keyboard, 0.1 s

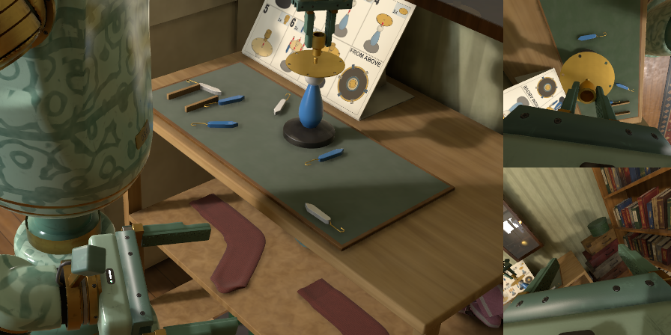R -18 572 635, 95 7 29, 27 25 -93, 110. L 163 694 1489, 0 100 -1, -98 0 -22, 29. Base. Camera 1656, 2 56 83, 100 -4 0

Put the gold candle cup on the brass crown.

L> f2 x29
